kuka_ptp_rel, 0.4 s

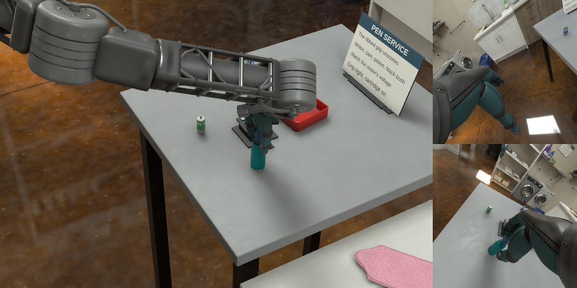R joints 68 92 -92 64 141 -74 -102, 370 -664 75, 0 2 -100, 52 86 1, 37, tips 15 21 124, 24 73 125, 6 73 125, -10 42 60. L joints 19 -8 -55 119 -21 -114 44, 381 -77 137, 0 0 -100, -100 0 0, 96, tips 15 12 123, 21 -106 124, 4 -106 125, -13 -107 122. Torso joints 402. Camera -370 -1308 916, 53 54 -66, 71 -70 -1

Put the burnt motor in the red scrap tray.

R: PTP_REL {A1 3.14, A2 -0.53, A3 5.95, A4 1.86, A5 -5.94, A6 -7.28, A7 2.74}
R: GRIP(37.5)
R: SET_ring({ring_x 0.0, ring_y -1.1, ring_z 2.4})
L: PTP_REL {A1 0.04, A2 0.02, A3 0.06, A4 0.00, A5 0.03, A6 0.01, A7 -0.05}
